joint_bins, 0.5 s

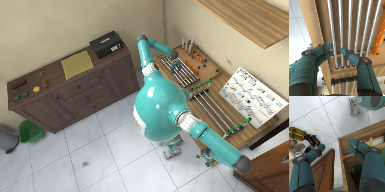R joints 51 86 -118 124 13 -34 26, 124 -393 636, -1 2 -100, 34 94 2, 59, tips 0 -39 145, 12 37 146, -12 37 146. L joints 50 95 -62 126 -106 59 43, 355 370 823, 12 -1 -99, 98 -13 12, 18, tips 0 18 145, 12 -17 146, -12 -17 146. Torso joints 463. Base. Camera -267 -527 2115, 14 53 -84, 88 -46 -14

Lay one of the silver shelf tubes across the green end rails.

128 128 128 128 128 128 128 121 128 128 128 128 128 128 128 128 128 111 131 122 118 115 105 142 36 128 128 128 128 128 128 128 128 128 128 128 128 128
